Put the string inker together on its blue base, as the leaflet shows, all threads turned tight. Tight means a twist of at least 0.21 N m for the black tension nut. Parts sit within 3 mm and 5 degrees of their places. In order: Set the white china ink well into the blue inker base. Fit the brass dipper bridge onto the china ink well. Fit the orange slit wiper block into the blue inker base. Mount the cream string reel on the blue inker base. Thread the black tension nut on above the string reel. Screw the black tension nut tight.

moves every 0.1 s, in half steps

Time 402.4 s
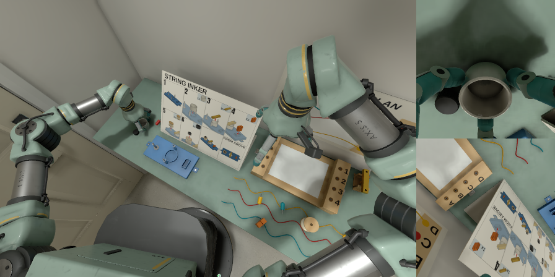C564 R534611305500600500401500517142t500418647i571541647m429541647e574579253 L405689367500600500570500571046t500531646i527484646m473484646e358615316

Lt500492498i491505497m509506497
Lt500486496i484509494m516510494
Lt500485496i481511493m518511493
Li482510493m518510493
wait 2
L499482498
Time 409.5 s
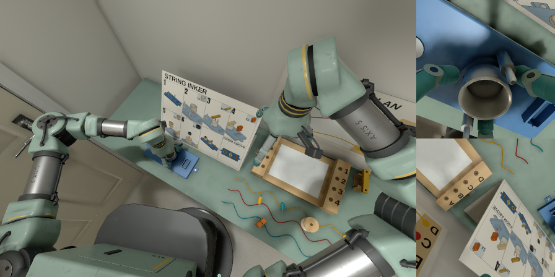C564 R534611304500600500401500517142t500418647i571541647m429541647e574579253 L443686324502600502587498549060t500538646i533481646m467481647e373615320

R501498497t500505500i496498500m504498500 L499494498
R513506494t500512500i490494500m510494500 L499484498
R532514492i490494500m510494500 L499466498
R553526487500502500500t500510499i491495499m509495499 L499434498
R572534485t500506500i491495500m509495500 L499404498500496500500
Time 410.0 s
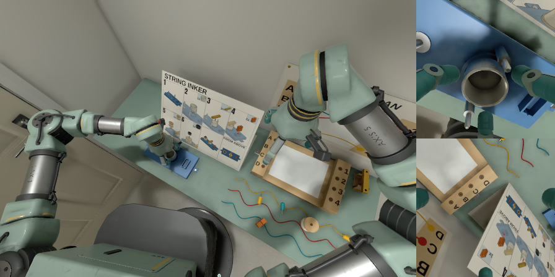C564 R539614304500600500401500517123t500431647i560535647m440535647e576581250 L443681324502600502587498549060t500538646i533481646m467481647e373612320

R584540482502504499500t500505500i490495500m510495500 L499374498500484500500
R588542482502504499500t500505500i490494500m510494500 L499358498500470500500
R588542482502506499500t500506500i490494500m510494500 L497348499498456501500
R587542483501506497500t500507500i490494500m510494500 L495346502498448501500
R587542483501506497500t500508500i490494500m510494500 L486350513497442499500
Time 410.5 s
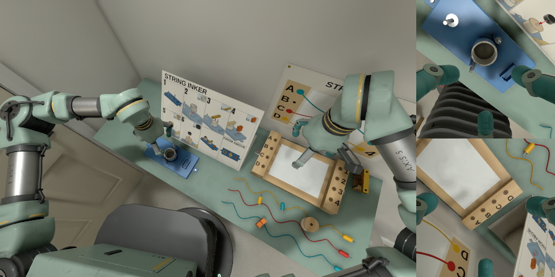C564 R560624300500600501402500521092t500441647i544526647m456526647e583588238 L443648325501600502571498571060t500538646i533481646m467481647e372593319

R586542481501506497500t500509500i490494500m510494500 L476360529497442499500
R586540481502506499500t500509500i490494500m510494500 L454386558497442499500
R586540481502506499500t500509500i490494500m510494500 L436416586498442501500
R587542483502506499500t500509500i489494500m511494500 L420452609498442501500
R587542483501506497500t500512500i490494500m510494500 L413476619498442501500
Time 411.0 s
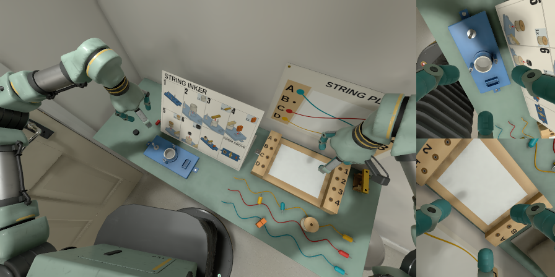C564 R580634296500600501403500525060t500454647i530517647m470517647e586595229 L432628341501600500533499594060t500538646i533481646m467481647e367580315

R588542482501506497500t500512500i495497500m505497500 L411492622500442500500
R588540482504506498500t500512500i496498500m504498500 L413500619501444502500
R588540482504506498500t500506500 L418506610501452502500
R588540482504506498500t500509497i486492495m514492495 L429510596501464502500
R588542482501506497500t500504500i499500500m501500500 L450518569501480502500
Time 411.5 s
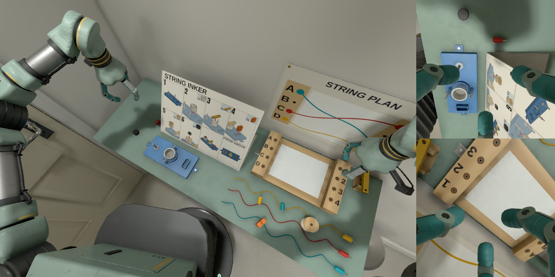C564 R600644293501600503405500530035t500470646i520512645m480512645e588600223 L414629365500600499497501600060t500538646i533481646m467481647e366580314

R587542483501506497500t500508498i492495497m508495497 L467520544
R586540481502506499500t500501501i506503502m494503502 L484514518
R586542481502506499500t500500501
R583546480502506499500 L497500497502500499500
R578552482501506497500i503502501
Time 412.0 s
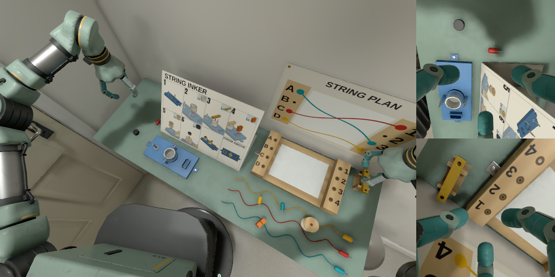C564 R619654289501600504406499534039t500472647i524513646m476513646e588603223 L412631369500600500496500600060t500538646i533481646m467481647e367582315

R570562486503506497500
R560572488
R546582490502504499500
R533584491502504499500
R519572494
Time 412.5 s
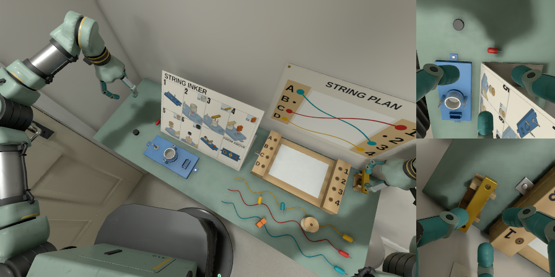C564 R631672287501600504407500537040t500472647i524514647m476514647e587608227 L412631369500600500496500600060t500538646i533481646m467481647e367582315

R507552497
R499528498
hold
hold
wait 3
R497494497
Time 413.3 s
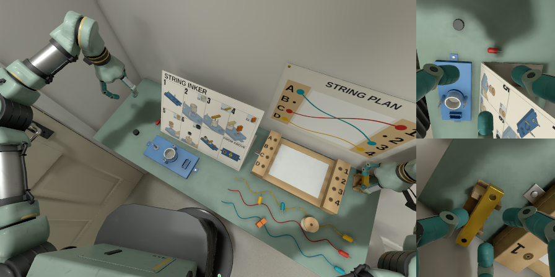C564 R632678287502600505407500537040t500472647i524514647m476514647e587611228 L412631369500600500496500600060t500538646i533481646m467481647e367582315

R496492495 L497498497
hold
hold
hold
R496502500
R498510501
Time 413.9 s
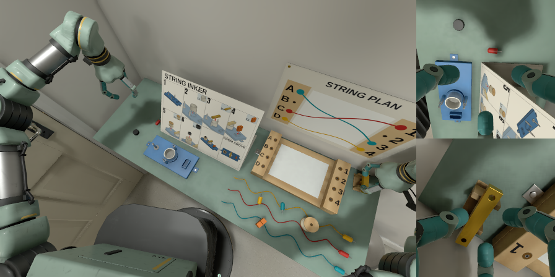C564 R631677286502600505407500538040t500472647i524514647m476514647e587610227 L412631369500600500496500600060t500538646i533481646m467481647e367582315

R498524501
R498532501
R497530499
R497522497
R497510497
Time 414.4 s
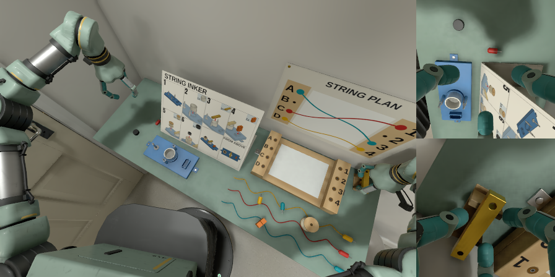C564 R631684287502600505407500538040t500472647i524514647m476514647e587613229 L412631369500600500496500600060t500538646i533481646m467481647e367582315

hold
hold
Rt500505500i496498500m504498500
Ri495497500
Rt500505500m504498500
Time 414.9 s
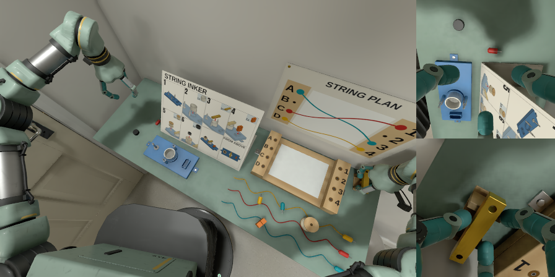C564 R631684287502600505407500538033t500476647i521512647m479512647e587613229 L412631369500600500496500600060t500538646i533481646m467481647e367582315

Rt500505500i495497500m505497500
Rt500505500i496497500
Rt500502499i497498499m502499499
Rt500505498i493496497m505497498
Rt500508496i489494494m509495495
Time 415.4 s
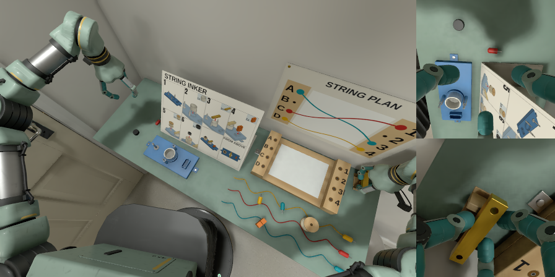C564 R631684287502600505407500537024t500479646i517510646m483510646e587613229 L412631369500600500496500600060t500538646i533481646m467481647e367582315

hold
Rt500509496i492494496m508494496
Rt500507497i498495499m502496499
Rt500508497i500495500m501495499
hold
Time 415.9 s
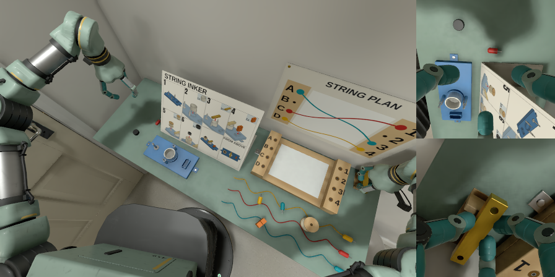C564 R631684287502600505407500537019t500480646i513509645m487509645e587613229 L412631369500600500496500600060t500538646i533481646m467481647e366582315

Rm501494499
R498494496
R498480496
R495460498i501494499m500494498
R482430499500496500500
R461412502500492500500
R421418505500482500500t500511496i500494499m501493498
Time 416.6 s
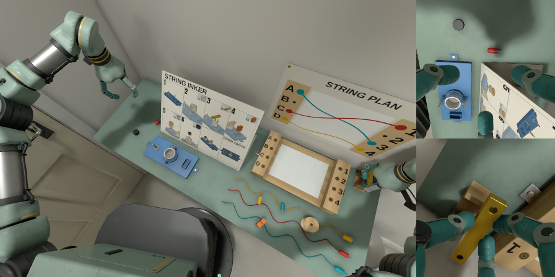C564 R629675287502600505407500536019t500479647i513509645m487509644e588610226 L412631369500600500496500600060t500538646i533481646m467481647e366582315

R381442510500470500500t500512495i499493498m502493498
R356470511500452500500i498492498m503492497
R347486512500438500500t500511495e502492475 Le508504503
R346494513500428500500i499492498
R346496513498422501500m502492497
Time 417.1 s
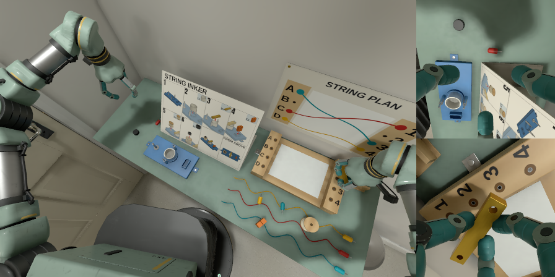C564 R604668289501600505400501506018t500479647i513508645m487508644e589607217 L412631369500600500496500600060t500538646i533481646m467481647e367582315

R346498513498422501500i492495495m507495496
R346498513499420503500
R346498513499422503500
R346496513499422503500t500510496i495494497m505495497
R348496514501422502500i497493498e488492571
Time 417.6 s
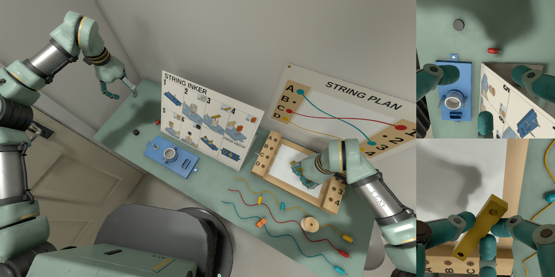C564 R568668293498600504417500445015t500479646i509509643m490509644e588607223 L412631369500600500496500600060t500538646i533481646m467481647e367582315

R348496514501422502500e484486582
R348496519501422502500i498493498m503494498e480488595
R350496522500422500500e468492613
R350496527500424500500i496495497m504495498e458496625
R352496532500424500500e449492629
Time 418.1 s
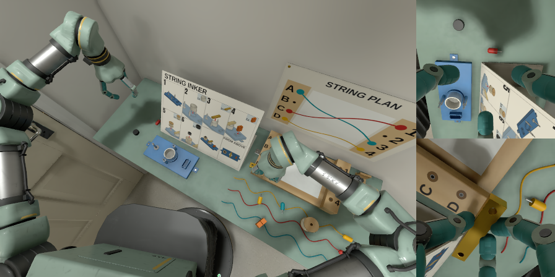C564 R535668298496600502462500407015t500479647i510508644m490509644e583605243 L412631369500600500496500600060t500538646i533481646m467481647e367582315

R352496537499424503500e435490633
R354496540499422503500t500509496i497495498m502496498e421488635
R353496543501422502500i498495498
R353496543501422502500
R353498543501424502500t500508497i499496499
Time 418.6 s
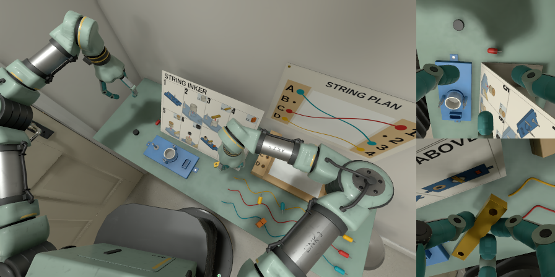C564 R503668307495600499520500402015t500479647i509509644m490509644e566602272 L412631369500600500496500600060t500538646i533481646m467481647e367582315

R354498542500424500500i498495498
R357496543500424500500
R355496544503424501500
R355496544501428502500
R355498544501436502500
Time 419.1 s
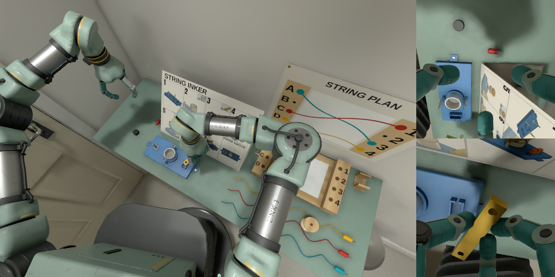C564 R471669317497600496571499429015t500479647i509509644m490509644e538599294 L411631370500600500496500600060t500538646i533481646m467481647e366582315

R364502540501452502500
R380508535503468501500
R412514525503482501500
R443518515
R475512507i499496499m501496499
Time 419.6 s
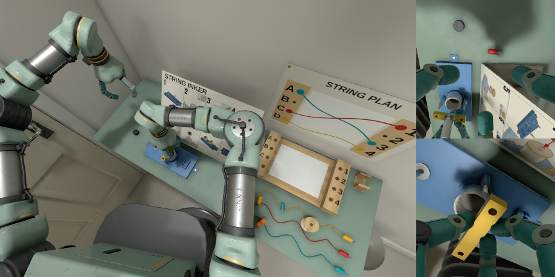C564 R447671325498600495586499449015t500479647i509509644m490509644e513600302 L411631370500600500496500600060t500538646i533481646m467481647e366582315

hold
R502498499
Rm501496498
hold
hold
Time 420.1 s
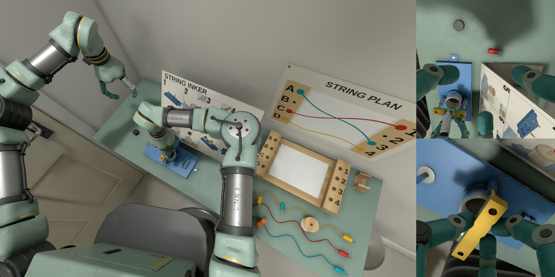C564 R446672325498600496586500449016t500479647i510509644m490509644e512601302 L411631369500600500496500600060t500538646i533481646m467481647e366582315

R501496497
R503496497t500509496i498495498m502496498
R505498496
Rm503496498
Rt500510496i497494497m503495498
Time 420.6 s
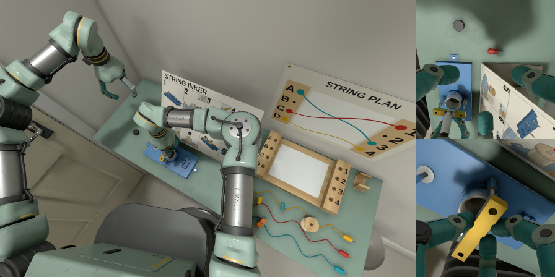C564 R446672325498600496586500449015t500479647i510509644m490509643e512601302 L411631369500600500496500600060t500538646i533481646m467481647e366582315

Ri496494497
hold
hold
R502498499497500503500i497494498
R503502501494500511500
R503506503492500517500
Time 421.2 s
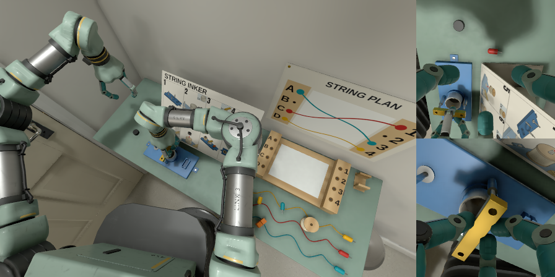C564 R446673325496600494586501449015t500479647i509509644m490509644e513602302 L411631369500600500496500600060t500538646i533481646m467481647e366582315

R504508505492502521500
R503508503493500519500
R503508501
R501508497t500509496i498495498m502496498
R500508496m501496499
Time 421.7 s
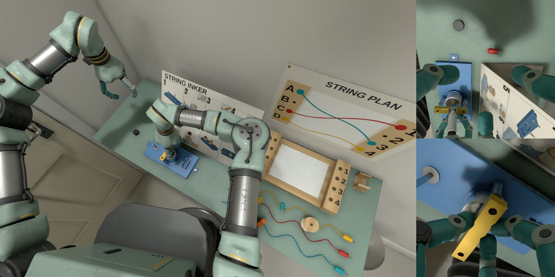C564 R446675326485598490585508449015t500479647i509509644m490509644e518608302 L411631370500600500496500600060t500538646i533481646m467481647e366582315

R503508497
R503510497
R504510498
R501510497
R501508497
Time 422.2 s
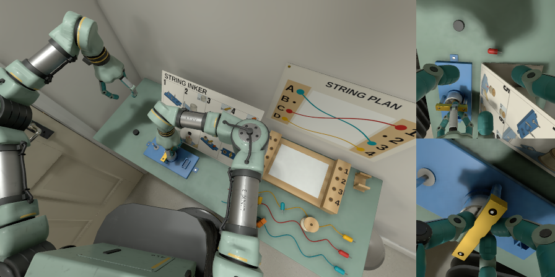C564 R446678326485598490585508448015t500479647i509509644m490509644e518610301 L411631370500600500496500600060t500538646i533481646m467481647e366582315

R501508497
R501506497
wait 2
R503500497t500506498i499496499m501497499
Rt500502499i500499499m500499499
Rt500499500i501500500m499500500
R501500497t500498500i502501500m498501500
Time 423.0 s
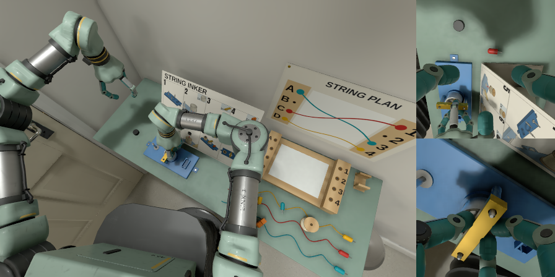C564 R446679326485598490585508449017t500478647i510509643m490509643e518611301 L411631369500600500496500600060t500538646i533481646m467481647e366582315

R501500497t500497500i503502501m497502501
Rt500496500i504502501m496502501
Rt500494500i511504502m490504502
Rt500497500i511504502m490503502
Ri509503502m491503502
